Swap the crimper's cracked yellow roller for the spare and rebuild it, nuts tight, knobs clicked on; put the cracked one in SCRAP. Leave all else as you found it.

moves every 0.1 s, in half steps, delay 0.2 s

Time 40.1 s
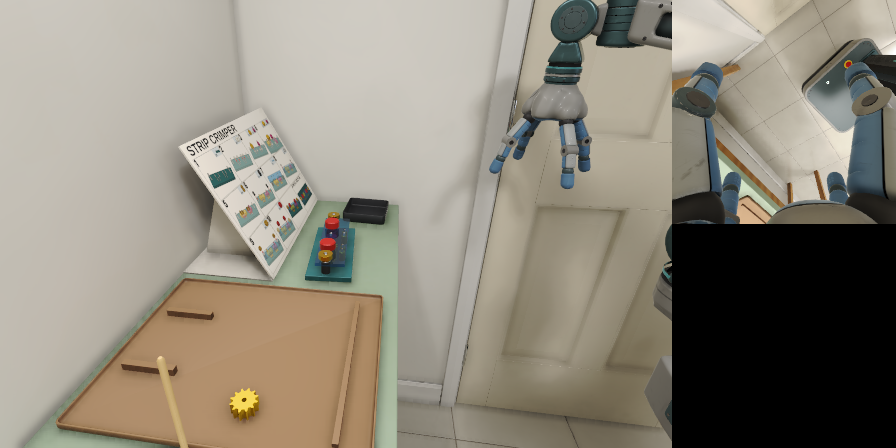C526 R604557438500600500505500400160t500407658i593500658m500593658r407500658e644501381

hold
B504500497
B515500489
B529499478
B541499468
B550498462
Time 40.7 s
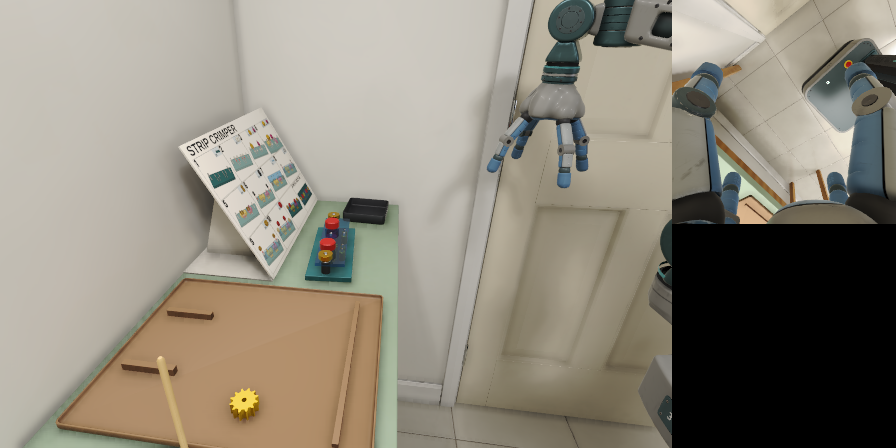C526 R602557439500600500503500400160t500407658i593500658m500593658r407500658e642501381

R500500500 B556498458
B558498457
B555498459
B548498463
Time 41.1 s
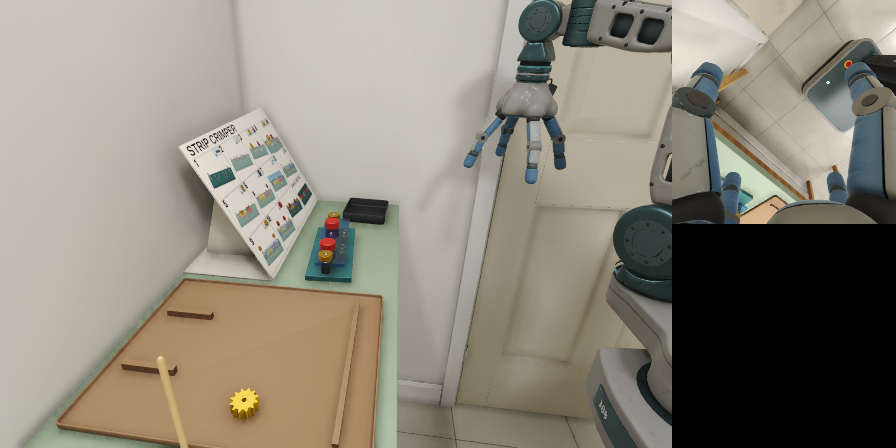C526 R592557446500600500491500400160t500407658i593500658m500593658r407500658e626501383

B537499472
B525499483
B511500493
R500500500
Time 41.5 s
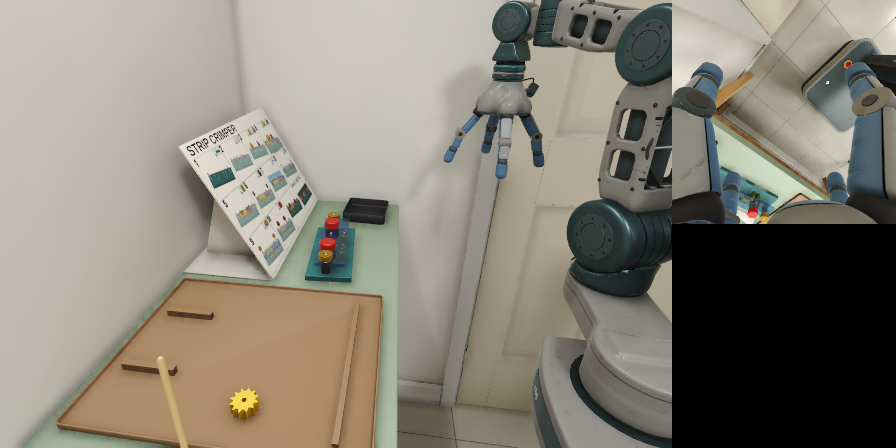C526 R584557453500600500480500402160t500407658i593500658m500593658r407500658e608501387

hold
hold
hold
hold
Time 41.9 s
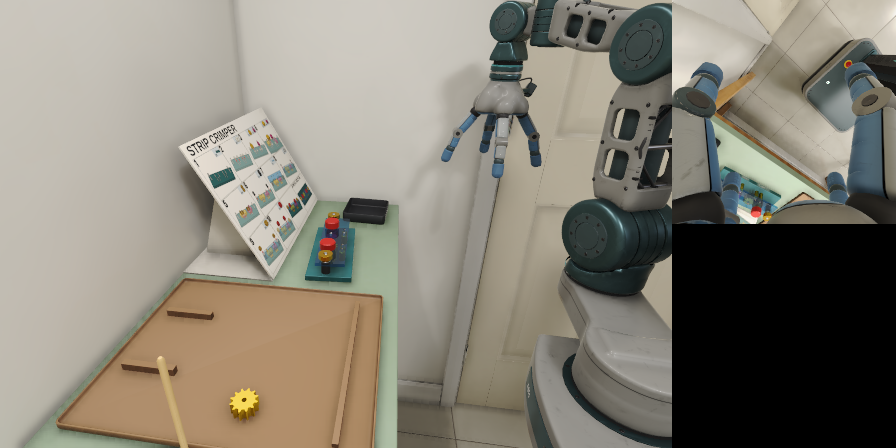C526 R584557453500600500480500402160t500407658i593500658m500593658r407500658e608501387

hold
R493500500500502500500
R475502499500506500500
R448506496500512500500
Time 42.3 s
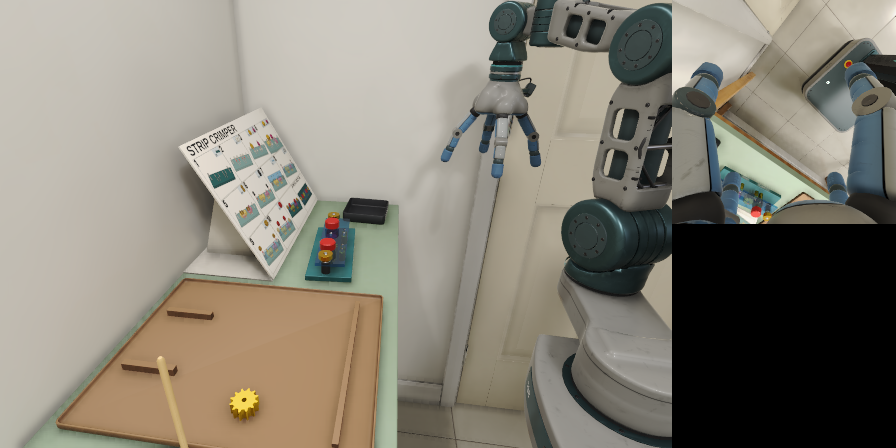C526 R584557453500600500480500402160t500407658i593500658m500593658r407500658e608501387

R421508491499520502500e457500504
R398510487499526502500e442500502
R378512477500532500500e436500498
R369514464500536500500e430500492
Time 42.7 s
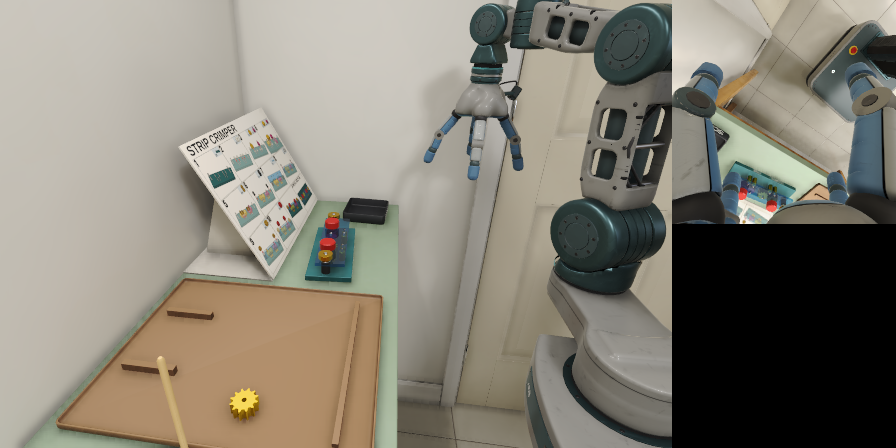C526 R568559451499600500466499406160t500407658i593500658m500593658r407500658e600501388

R365514452500536500500e426500487
R367514444500536500500e426500483
R379514437500536500500e432500477
R393512434501532498500e439500474
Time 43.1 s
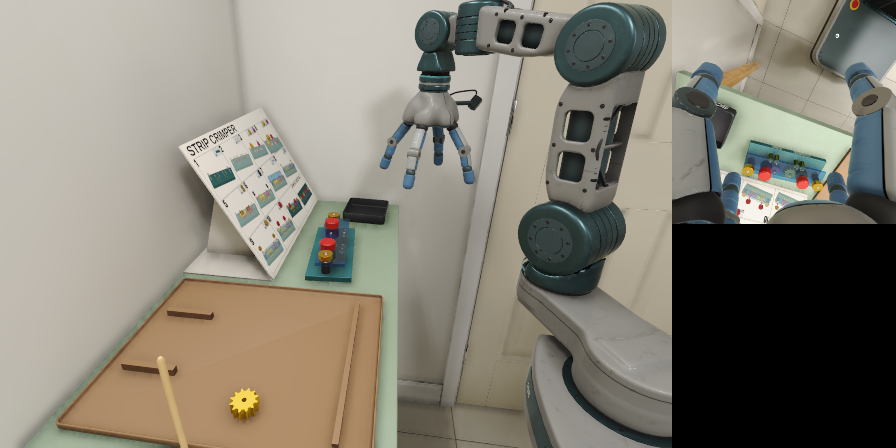C526 R543562444499600499445499416160t500407658i593500658m500593658r407500658e588501387

R411512438501528498500e448500473
R433510449500522500500e461500476
R456506464500514500500
R478502479500506500500
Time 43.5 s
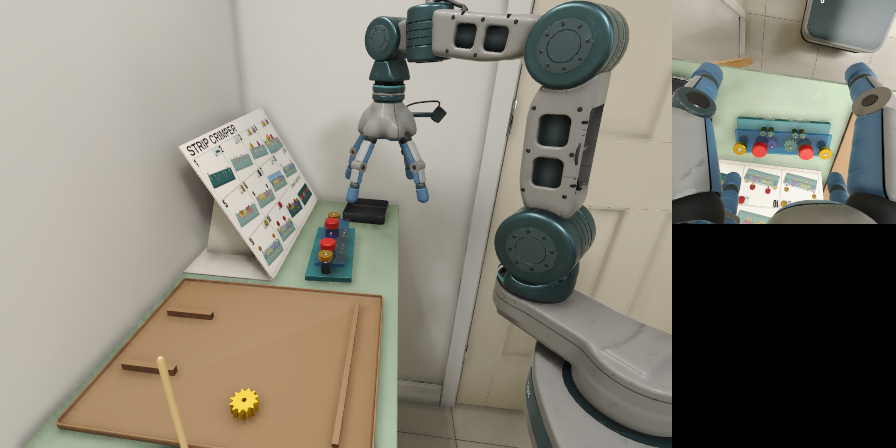C526 R520565430500600500426500433160t500407658i593500658m500593658r407500658e573501381

R491502492500502500500
hold
hold
R498502499t500502500i498500500m500498500r502500500
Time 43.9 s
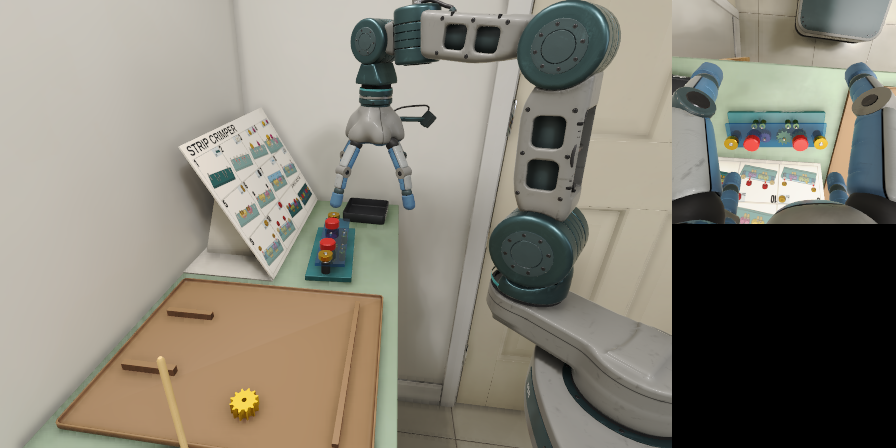C526 R517565427500600500424500435160t500407658i593500658m500593658r407500658e571501379

R494506499t500512500i488500500m500488500r512500500
R486512496
R476520493t500511499i489500499m500489499r511500499
R467528489t500511499i490500499m500490499r510500499
R458534488t500512500i489500500m500489500r511500500
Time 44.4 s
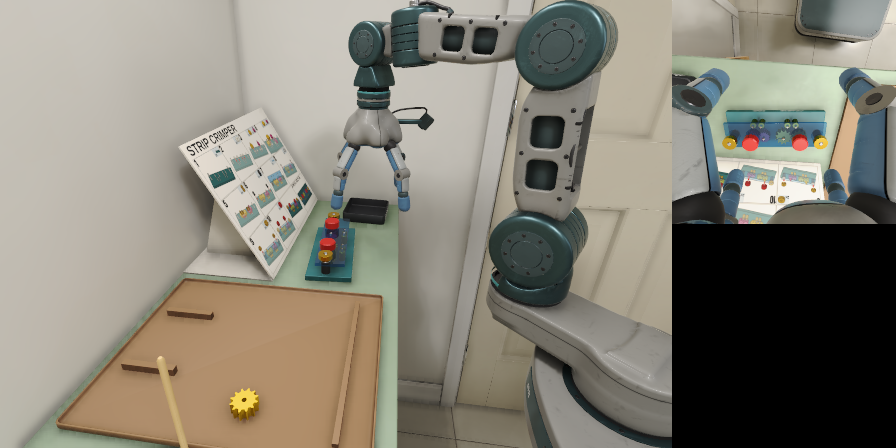C526 R516567427500600500424500435149t500417658i584500658m500584658r416500658e570501380

R452538487t500513500i488500500m500488500r512500500
R448538485t500513500i488500500m500488500r512500500
R451538484t500512500i488500500m500488500r512500500
R455536486t500512500i488500500m500488500r512500500
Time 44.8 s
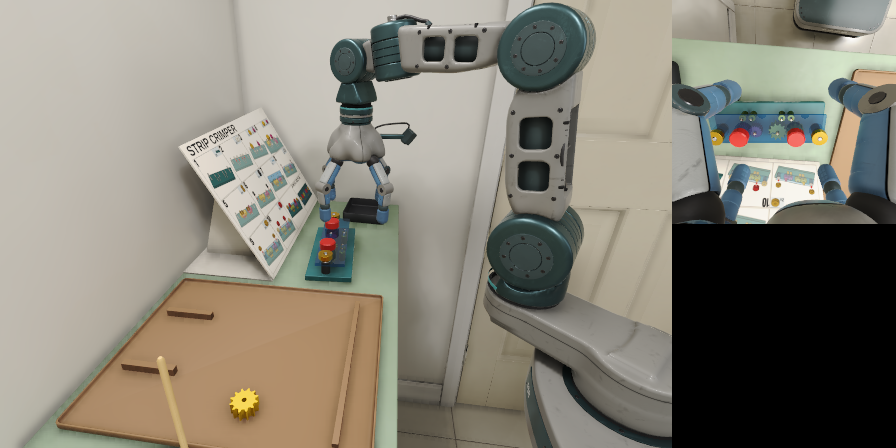C526 R508574424500600499424500435122t500431657i572500658m500572658r428500658e565502381

R462530489t500512500i488500500m500488500r512500500
R472522492t500512500i488500500m500488500r512500500
R483514494t500512500i488500500m500488500r512500500
R490508496t500512500i488500500m500488500r512500500
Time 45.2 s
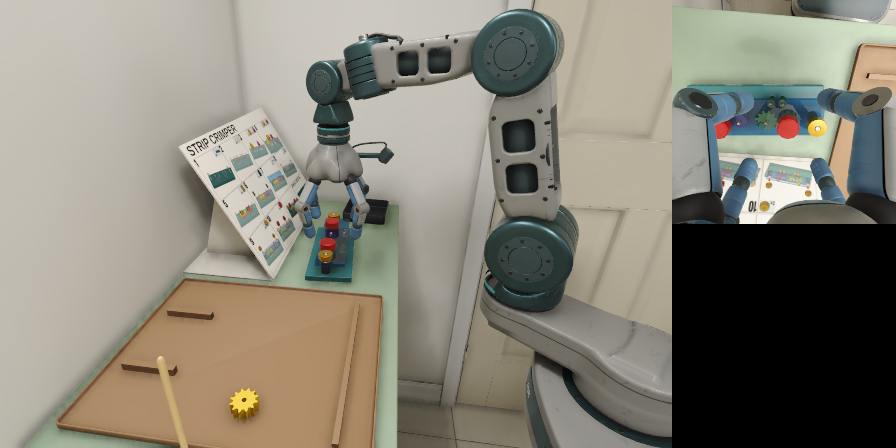C526 R497582421501600500424500435089t500448657i556500658m500556658r444500658e556503383

R497504498t500512500i488500500m500488500r512500500
Rt500505500i488500500m500488500r512500500
Rt500505500i489500500m500489500r511500500
Rt500503500i495500500m500495500r505500500
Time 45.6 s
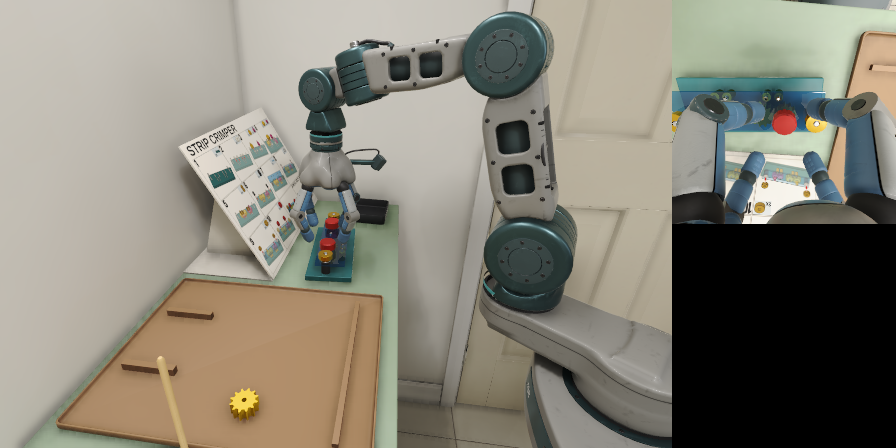C526 R495583420500600500424500435064t500461657i544500658m500544658r456500658e555504383

Rt500504499i495500498m500495498r505500498
R500502500t500501500i498500500m500498500r502500500
R500506500i499500500m500499500r501500500
R500512500502498501500
